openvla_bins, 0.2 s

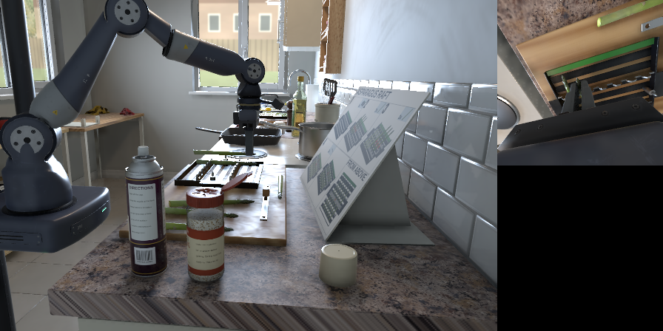R 3 -42 1064, 0 97 23, -10 23 -97, 8. Base. Camera 285, 1 -97 -23

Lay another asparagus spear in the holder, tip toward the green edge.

128 144 132 128 128 128 18 128 128 128
